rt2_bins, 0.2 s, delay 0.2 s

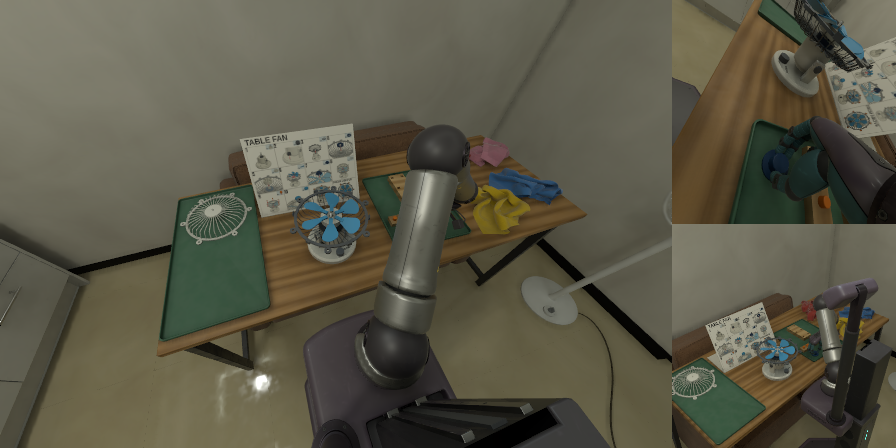R 398 -277 25, 0 0 -100, 34 94 0, 24, tips 15 26 124, 24 64 125, 6 65 125, -10 40 63, -21 40 57. Base. Camera 14 130 707, 59 -18 -79, -30 -95 0

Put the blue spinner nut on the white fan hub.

0 128 129 145 128 128 128 232 128 128 128 128 128 128 128 128 128 128 128 127 128 128 127 128 128 128
